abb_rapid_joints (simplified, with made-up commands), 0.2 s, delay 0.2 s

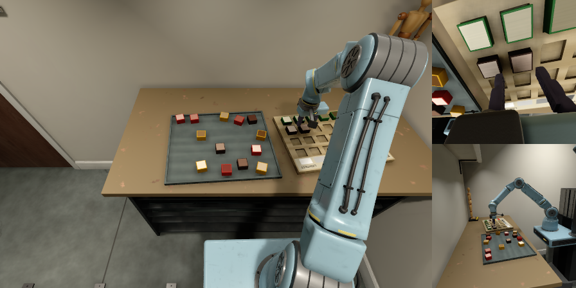R joints 22 43 8 92 -22 53 -32, 598 -167 71, 0 -1 -100, 12 -99 1, 46. Torso joints 480. Base. Camera 16 182 662, 63 -1 -78, -2 -100 0
MoveAbsJ [22.3,43.1,8.1,91.7,-22.3,53.1,-31.7], v10, fine, tool0;
g_MoveTo 46.1;
Set_torso [479.6];
Set_base [0.0,0.0,0.0];

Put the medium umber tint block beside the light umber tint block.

MoveAbsJ [13.8,37.4,7.8,100.8,-20.5,49.0,-21.3], v300, fine, tool0;
Set_base [0.0,-0.2,0.0];
